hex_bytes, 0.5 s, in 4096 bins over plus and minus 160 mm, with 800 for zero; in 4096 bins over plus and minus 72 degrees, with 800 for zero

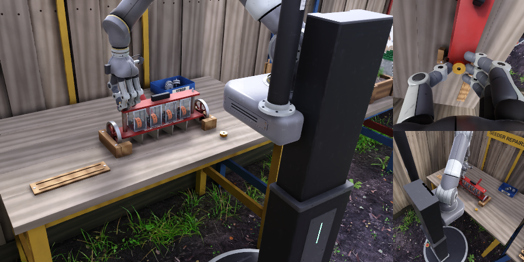R -247 538 1208, 0 100 0, 74 0 -68, 26, tips 0 -25 175, 30 21 177, 0 25 178, -30 21 177. Base. Camera 719, 2 47 88, 100 -4 0

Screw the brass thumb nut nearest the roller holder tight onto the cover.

8027FC7FC7FD802AF3F0A80085D7DF8007C47EF8007A77E28007C07F1800800800
